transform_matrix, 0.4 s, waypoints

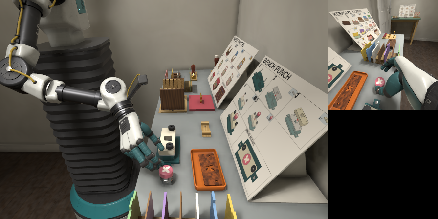R 399 -578 98, 63 -6 -78, -10 -100 0, 52, tips 15 13 124, 24 80 125, 7 81 125, -10 41 66, -21 39 60. Base. Camera 439 -999 460, -3 88 -47, 100 0 -7
matrix: 0.773 -0.097 0.627 0.399 -0.073 -0.995 -0.065 -0.578 0.630 0.004 -0.776 0.098; gripper: 0.052; thumb: 0.015 0.013 0.124; index: 0.024 0.080 0.125; middle: 0.007 0.081 0.125; ring: -0.010 0.041 0.066; little: -0.021 0.039 0.060
base: 0.000 0.000 0.000

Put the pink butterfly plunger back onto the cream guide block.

matrix: 0.763 -0.095 0.639 0.410 -0.070 -0.995 -0.064 -0.582 0.642 0.004 -0.766 0.043; little: -0.021 0.040 0.059
